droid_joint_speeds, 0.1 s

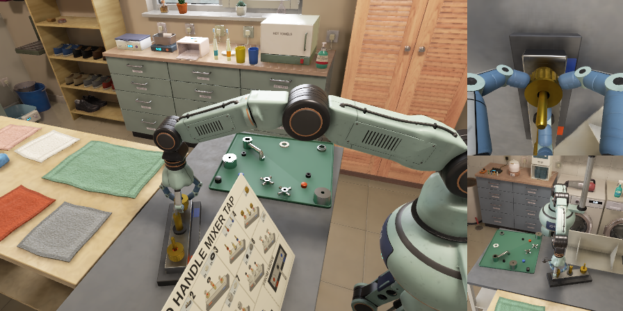R joints -9 63 42 0 68 -165, 685 117 72, 3 1 -100, -100 9 -3, 38, tips 0 -28 132, 22 13 131, -23 13 132. Torso joints 312. Base. Camera 262 685 738, 32 -75 -59, -93 -36 -5

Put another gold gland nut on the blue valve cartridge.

[0.01, 0.01, 0.00, 0.00, -0.02, -0.01, 0.84, 0.000, 0.009, -0.005, -0.014, -0.019, -0.014, 0.027, -0.013, -0.017, -0.001, 0.000, 0.000, 0.00]
